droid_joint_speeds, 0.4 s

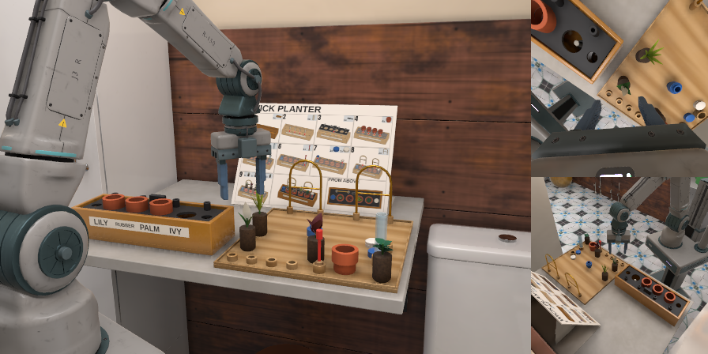R joints -13 16 -8 110 3 55 -62, 505 51 142, 0 1 -100, 91 -42 0, 66. Torso joints 491. Camera -190 -641 427, 72 65 -25, 67 -75 -2

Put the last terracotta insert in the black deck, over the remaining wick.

[0.43, 0.17, -0.11, -0.22, 0.06, 0.07, -0.69, 0.40, -0.001]
